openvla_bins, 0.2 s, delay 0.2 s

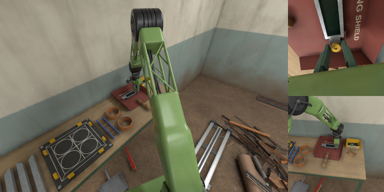R -70 -53 1129, 1 77 64, -76 -41 50, 33. Base. Camera 1523, 0 -77 -64

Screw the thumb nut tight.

128 128 128 128 80 89 81 128 128 128
